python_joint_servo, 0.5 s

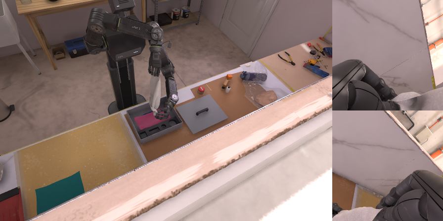R joints 150 -1 -125 85 107 -79 93, 524 2 463, 13 -14 -98, 89 -43 18, 0, tips 13 37 105, 20 43 106, 4 40 106, -11 38 102, -23 40 92. L joints 35 10 -34 68 135 -31 -6, 622 -39 221, -6 -96 27, -100 6 -1, 0, tips 12 -33 105, 19 -42 106, 3 -42 106, -11 -38 102, -23 -40 92. Torso joints 797. Base. Camera 1190 -386 1248, -46 33 -83, 50 86 7
right.servo_j([2.612, -0.021, -2.182, 1.486, 1.866, -1.379, 1.616])
right.gripper.move(0.000)
right.move_thumb(0.013, 0.037, 0.105)
right.move_index(0.020, 0.043, 0.106)
right.move_middle(0.004, 0.040, 0.106)
right.move_ring(-0.011, 0.038, 0.102)
right.move_little(-0.023, 0.040, 0.092)
left.servo_j([0.615, 0.178, -0.589, 1.180, 2.364, -0.536, -0.103])
left.gripper.move(0.000)
left.move_thumb(0.012, -0.033, 0.105)
left.move_index(0.019, -0.042, 0.106)
left.move_middle(0.003, -0.042, 0.106)
left.move_ring(-0.011, -0.038, 0.102)
left.move_little(-0.023, -0.040, 0.092)
torso.move(0.797)
base.move(0.000, 0.000, 0.000)

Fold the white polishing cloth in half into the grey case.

right.move_thumb(0.014, 0.051, 0.100)
right.move_index(0.017, 0.034, 0.102)
right.move_middle(0.004, 0.036, 0.103)
right.move_little(-0.024, 0.040, 0.092)
left.move_thumb(0.014, -0.047, 0.100)
left.move_index(0.017, -0.034, 0.103)
left.move_middle(0.003, -0.038, 0.104)
